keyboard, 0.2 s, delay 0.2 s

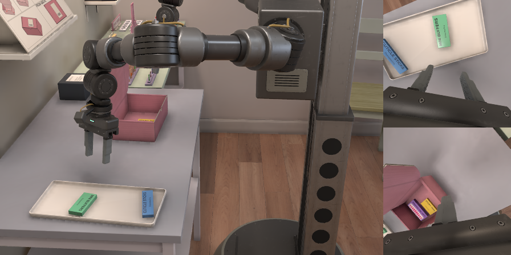R -147 648 1813, -25 96 -14, 56 26 79, 0. L -274 689 1231, -11 99 -13, -78 -1 62, 60. Base. Camera 798, -1 44 90, 100 2 0

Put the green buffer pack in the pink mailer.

L> a12 f3 s35 q8
